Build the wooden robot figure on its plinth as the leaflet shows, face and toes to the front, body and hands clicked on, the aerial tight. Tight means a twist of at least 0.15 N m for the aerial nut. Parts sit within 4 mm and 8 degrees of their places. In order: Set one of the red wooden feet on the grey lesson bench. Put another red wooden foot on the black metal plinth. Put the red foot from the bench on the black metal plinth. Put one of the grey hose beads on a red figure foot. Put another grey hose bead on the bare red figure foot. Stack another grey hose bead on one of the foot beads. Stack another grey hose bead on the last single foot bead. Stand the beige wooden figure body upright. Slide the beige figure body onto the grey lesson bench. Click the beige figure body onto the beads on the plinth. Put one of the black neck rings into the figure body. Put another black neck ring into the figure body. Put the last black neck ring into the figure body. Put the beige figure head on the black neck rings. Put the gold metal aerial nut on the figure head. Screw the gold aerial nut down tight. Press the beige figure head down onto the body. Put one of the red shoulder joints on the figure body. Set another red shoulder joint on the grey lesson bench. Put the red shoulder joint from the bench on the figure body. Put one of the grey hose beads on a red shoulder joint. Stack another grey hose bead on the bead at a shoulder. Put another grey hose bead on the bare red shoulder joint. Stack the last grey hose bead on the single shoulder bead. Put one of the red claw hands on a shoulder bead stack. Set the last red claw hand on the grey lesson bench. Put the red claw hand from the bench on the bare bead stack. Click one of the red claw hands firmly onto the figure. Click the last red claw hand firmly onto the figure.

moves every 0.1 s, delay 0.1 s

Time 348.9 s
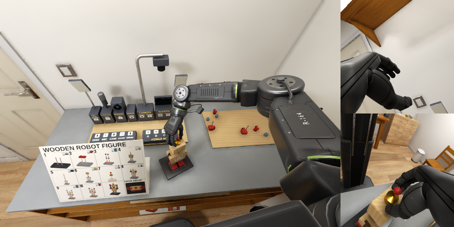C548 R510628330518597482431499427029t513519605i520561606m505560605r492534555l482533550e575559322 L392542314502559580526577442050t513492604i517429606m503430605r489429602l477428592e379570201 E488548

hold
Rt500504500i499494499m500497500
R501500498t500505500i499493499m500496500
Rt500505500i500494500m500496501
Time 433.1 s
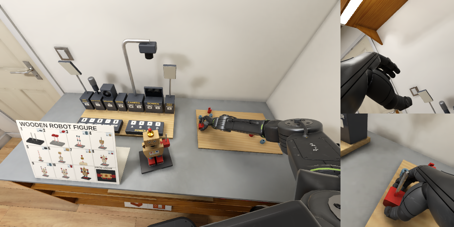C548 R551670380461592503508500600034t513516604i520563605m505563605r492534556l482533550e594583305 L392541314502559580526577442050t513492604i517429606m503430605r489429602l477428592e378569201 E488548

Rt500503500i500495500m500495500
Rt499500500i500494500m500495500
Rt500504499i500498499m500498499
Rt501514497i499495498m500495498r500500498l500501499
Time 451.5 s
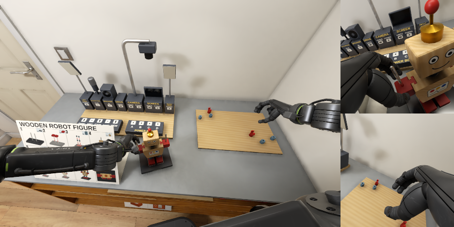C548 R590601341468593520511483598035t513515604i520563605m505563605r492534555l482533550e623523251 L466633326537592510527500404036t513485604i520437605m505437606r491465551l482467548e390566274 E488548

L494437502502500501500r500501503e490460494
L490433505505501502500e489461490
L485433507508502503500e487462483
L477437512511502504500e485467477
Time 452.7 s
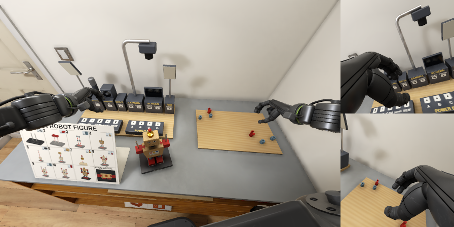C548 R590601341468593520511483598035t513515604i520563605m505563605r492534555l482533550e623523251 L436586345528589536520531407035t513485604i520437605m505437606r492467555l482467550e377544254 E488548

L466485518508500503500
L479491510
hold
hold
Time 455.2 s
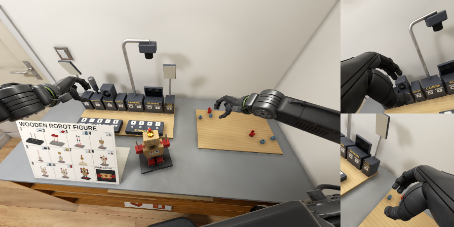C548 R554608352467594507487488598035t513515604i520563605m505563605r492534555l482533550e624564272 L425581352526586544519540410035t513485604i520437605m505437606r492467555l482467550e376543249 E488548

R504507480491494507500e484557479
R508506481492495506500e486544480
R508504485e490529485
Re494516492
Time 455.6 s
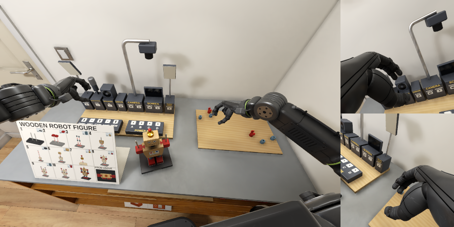C548 R553611346460591494480498598035t513515604i520563605m505563605r492534555l482533550e619584265 L425581352526586544519540410035t513485604i520437605m505437606r492467555l482467550e376543249 E488548

hold
R500500499499500500500
R500500499
hold
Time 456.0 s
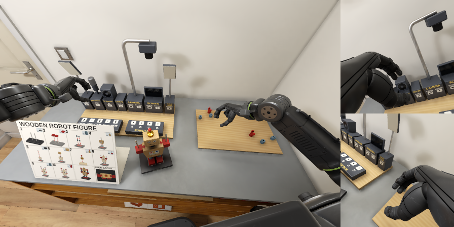C548 R554611344459591491479500598035t513515604i520563605m505563605r492534555l482533550e618588263 L425581352526586544519540410035t513485604i520437605m505437606r492467555l482467550e376543249 E488548

hold
Ri500501500
Rt500496501i499505501m500495497
R500499499t500488501i497514501m499484487
Rt500480500i496521500m499476472
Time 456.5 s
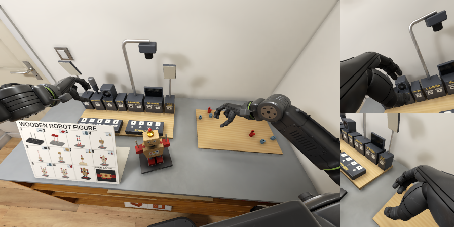C548 R554611344459591491479500598037t513513605i519566606m505559603r492534555l482533550e618588263 L425581352526586544519540410035t513485604i520437605m505437606r492467555l482467550e376543249 E488548

Rt500479498i495520497m500480466
Ri495511497m501490475
Rm501499487
Ri499503499m501500493
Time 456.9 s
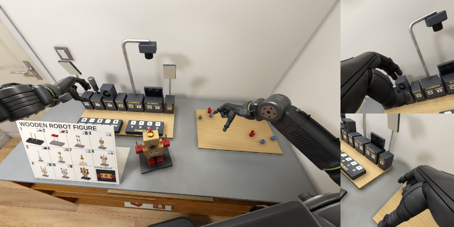C548 R554611344459591491479500598057t513491604i513586605m505536567r492534555l482533550e618588263 L425581352526586544519540410035t513485604i520437605m505437606r492467555l482467550e376543249 E488548

Rm500500496
Ri500503499
hold
R503501499t500508501i500496501
R511506499500503500500t500513501i500490501
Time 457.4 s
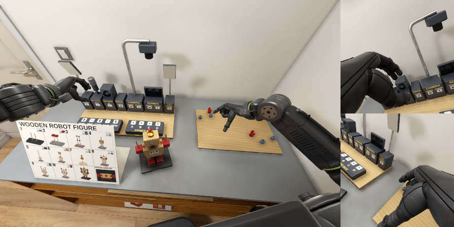C548 R554611344459591491479500598060t512490603i513589604m505536562r492534555l482533550e618588263 L425581352526586544519540410035t513485604i520437605m505437606r492467555l482467550e376543249 E488548

R523512499500507500500t500515501i500489501
R537520500500512500500t500512500i500488500
R548527500500515500500t500512500i500487500 L501499498
R555531501501518500500t500512500i500488500
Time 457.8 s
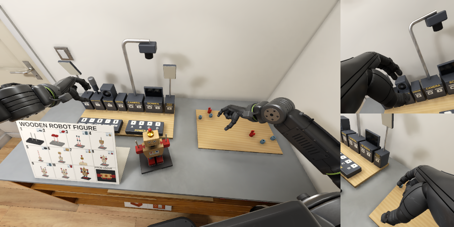C548 R560615344458590493485500599038t513505605i513576605m505536562r492534555l482533550e618589259 L425581352526586544519540410035t513485604i520437605m505437606r492467555l482467550e376543249 E488548

R558534501500519499500t500505500i500490500
R559534501500519499500t500502500i500495500
R559534501500519499500t500502500i500497500
R559534501500519499500t500503500
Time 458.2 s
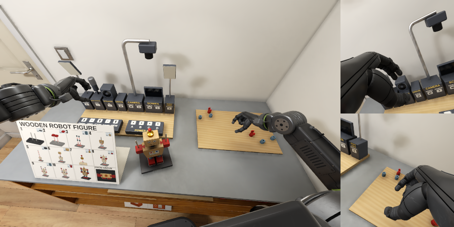C548 R578625346457590502506500600022t513515605i513563605m505536562r492534555l482533550e616594249 L425580352526586544519540410035t513485604i520437605m505437606r492467555l482467550e376543249 E488548

R559534501500519499500t500504499i500495499
R558534501500519499500t500501500i499500500
R558534501500519499500
R558534501500520499500i500501500
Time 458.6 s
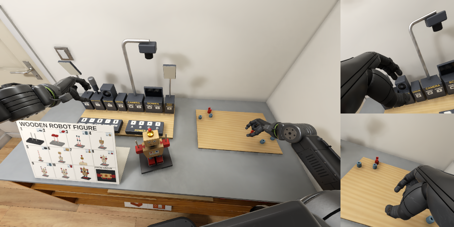C548 R598636346458590511526500596017t513518604i513560605m505536562r492534555l482533550e613597244 L425581352526586544519540410035t513485604i520437605m505437606r492467555l482467550e376543249 E488548

R558534501500520499500
R559534501501520499500
R558534501501519499500
R556533502500518499500
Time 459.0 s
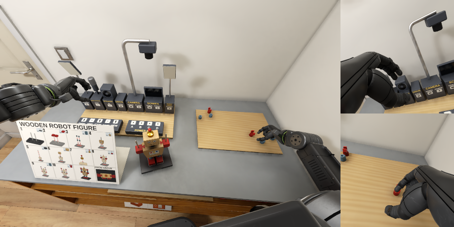C548 R617648347462590520547501588019t513517605i513561605m505536562r492534555l482533550e610601244 L425581352526586544519540410035t513485604i520437605m505437606r492467555l482467550e376543250 E488548

R552530502500517499500
R543525501500515499500
R532518500500511499500
R518510500500507499500
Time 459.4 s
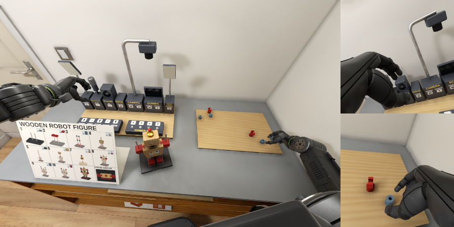C548 R635658348466590527563501578019t513517605i513561605m505536562r492534555l482533550e608603250 L425581352526586544519540410035t513485604i520437605m505437606r492467555l482467550e376543249 E488548

hold
hold
hold
hold
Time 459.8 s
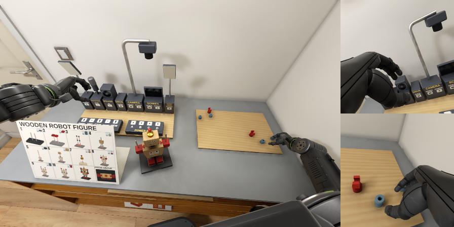C548 R639661348468590528567500574019t513517605i513561605m505536562r492534555l482533550e608604252 L425581352526586544519540410035t513485604i520437605m505437606r492467555l482467550e376543249 E488548

hold
hold
R500499500
hold
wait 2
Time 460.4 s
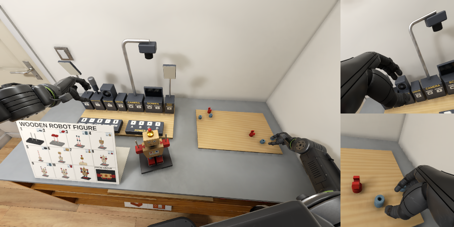C548 R639661349469591528567500574019t513517605i513561605m505536562r492534555l482533550e608604252 L425581352526586544519540410035t513485604i520437605m505437606r492467555l482467550e376543249 E488548

R494504505
R488510510
R486515512
R488517509
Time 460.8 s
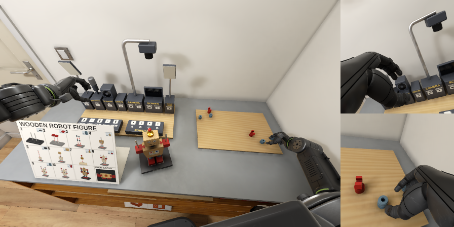C548 R637663351469591528567500574019t513517605i513561605m505536562r492534555l482533550e607604254 L425580352525586544519540410035t513485604i520437605m505437606r492467555l482467550e376543250 E488548

R492517505
R496516501
R499511499
hold
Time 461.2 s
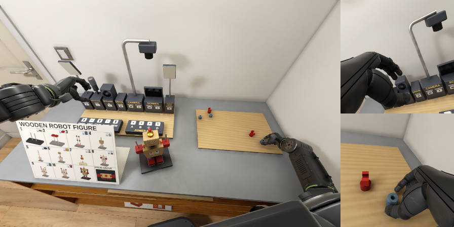C548 R635669353469591528567500574019t513517605i513561605m505536562r492534555l482533550e604607257 L425581352526586544519540410035t513485604i520437605m505437606r492467555l482467550e376543249 E488548

hold
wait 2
Rt500506500i500496501
hold
Rt500506500i500496500
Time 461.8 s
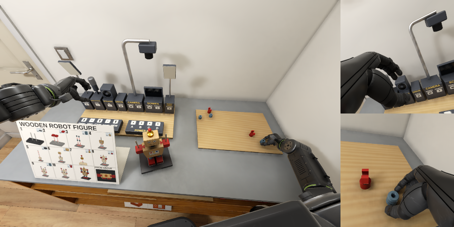C548 R635670353469591528567500574018t513518605i513560605m505536562r492534555l482533550e604607258 L425581352526586544519540410035t513485604i520437605m505437606r492467555l482467550e376543249 E488548

Rt500505500i500493500
Rt500504500
Rt500505500i500494500
Rt500504499i500495499
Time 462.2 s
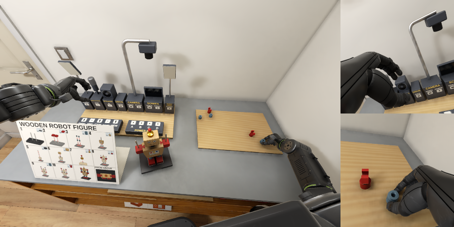C548 R635670353469591528567500574009t513524605i513555606m505536562r492534555l482533550e604607258 L425581352526586544519540410035t513485604i520437605m505437606r492467555l482467550e376543249 E488548

Rt501506498i501494498m500500498r499500498l501500499
R499495499t500506498m500500497l501500498
R499487499r500500497
R489479498500498500500m500500497l500500498
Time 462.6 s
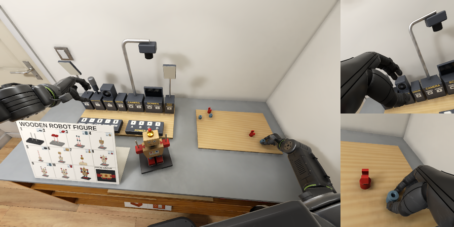C548 R635669353469591528567500574008t513525605i513554606m505536561r491534554l482533549e604607258 L425581352526586544519540410035t513485604i520437605m505437606r492467555l482467550e376543249 E488548

R473474496500494500500
R455474494500491500500m500500498r500501498l500501499
R443474492501488500500
R437474491501486500500
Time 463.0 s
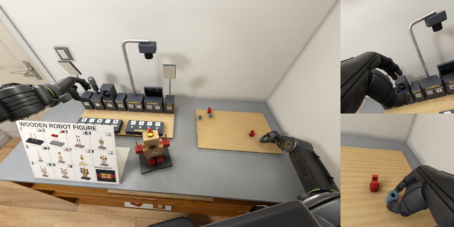C548 R628662352468591527564500577008t513525605i513554606m505537558r492534552l482533547e605607252 L425581352526586544519540410035t513485604i520437605m505437606r492467555l482467550e375543249 E488548

R435474490500485501500
R434474490500485501500
R434475490500485501500
R434474491500485501500e500499492
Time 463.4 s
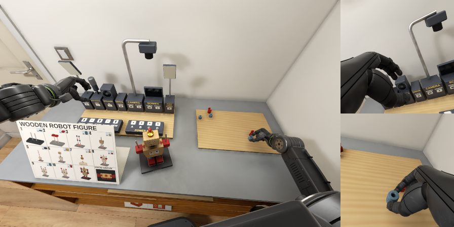C548 R608654349464591522551499586008t513525605i513554606m505537557r492535551l482534546e604608245 L425581352526586544519540410035t513485604i520437605m505437606r492467555l482467550e376543250 E488548

R434475491500485501500
R434474491500485501500
R434474490500485501500
R434474490500485501500
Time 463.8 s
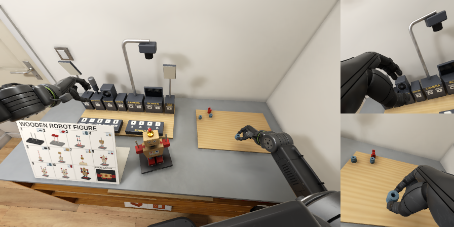C548 R586646346462591516537499593008t513525605i513554606m505537557r492535551l482534546e603608243 L425581352526586544519540410035t513485604i520437605m505437606r492467555l482467550e376543250 E488548

R433474491500485501500
R434474491500485501500
R434474491500485501500
R434474490500485501500
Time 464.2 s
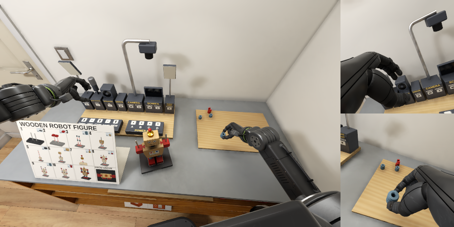C548 R564638344459591509521499598008t513525605i513554606m505537557r492535551l482534546e602610246 L425581352526586544519540410035t513485604i520437605m505437606r492467555l482467550e376543250 E488548

R434474491500485501500
R434474491500485501500
R434474491500485501500e494499543
R433473491500485501500e500489552
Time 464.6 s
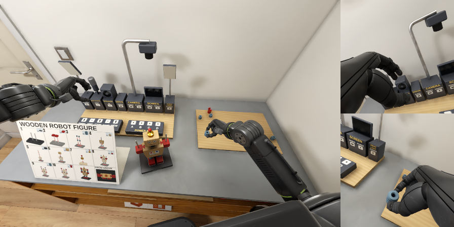C548 R543630341458591503505499600008t513525605i513554606m505537557r492535551l482534546e598612254 L425581352525586544519540410035t513485604i520437605m505437606r492467555l482467550e376543250 E488548

R434474490500485501500e502482559
R436474490500485501500e497480561
R438475490500485501500e490480560
R444477491499487500500e485480556
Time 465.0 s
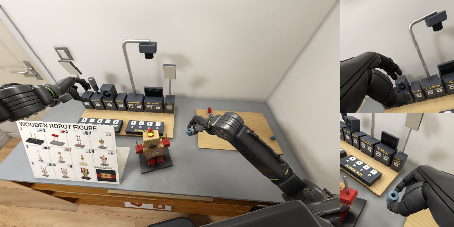C548 R521621338458591496489499599008t513525605i513554606m505537557r492535551l482534546e597609272 L425581352525586544519540410035t513485604i520437605m505437606r492467555l482467550e376543249 E488548

R455482493499489500500e485482546
R469487495500492500500e488487532
R484493497e494492517
R494496498500498501500
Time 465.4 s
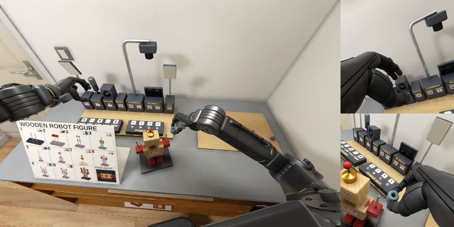C548 R505615335459591490476500597008t513525605i513554606m505537557r492535551l482534546e593603287 L425581352526586544519540410035t513485604i520437605m505437606r492467555l482467550e376543249 E488548

hold
hold
hold
hold
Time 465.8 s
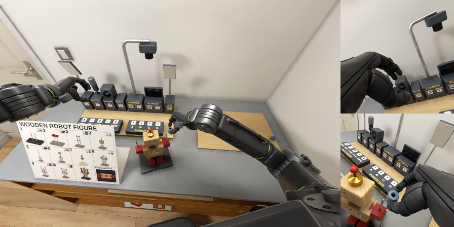C548 R503614335459591489474500597008t513525605i513554606m505537557r492535551l482534546e592602289 L425581352526586544519540410035t513485604i520437605m505437606r492467555l482467550e376543249 E488548

hold
R501500499
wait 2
R493501499499500501500e496498506
R487503498497500501500e493496511
R486506498e495495512
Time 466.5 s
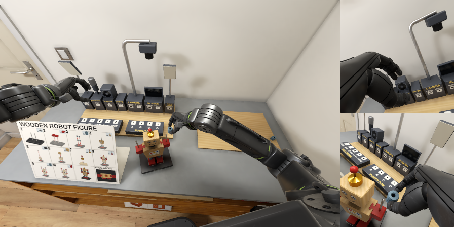C548 R503615335459590489474500597008t513525605i513554606m505537557r492535551l482534546e592602289 L425581352526586544519540410035t513485604i520437605m505437606r492467555l482467550e376543249 E488548

R491508498498500501500e499495508
R497509499e503495504
R501509499e505495502
R502509499e504497500
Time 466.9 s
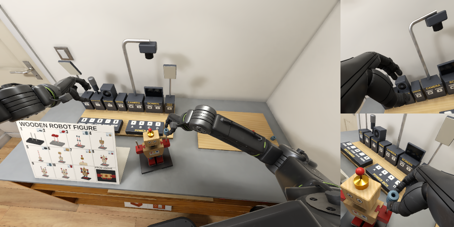C548 R499617335458590487474502597008t513525605i513554606m505537557r492535551l482534546e592600292 L425581352526586544519540410035t513485604i520437605m505437606r492467555l482467550e376543249 E488548

R501509499
R500510499
R500513499
R501522499
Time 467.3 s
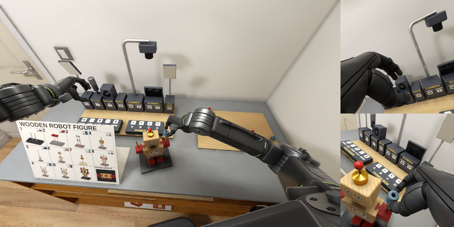C548 R499620335458590487474502597008t513525605i513554606m505537557r492535551l482534546e593600292 L425580352526586544519540410035t513485604i520437605m505437606r492467555l482467550e376543249 E488548

R501529499t501505498m500500499l500500499
R501531499
R501526499
R501516499
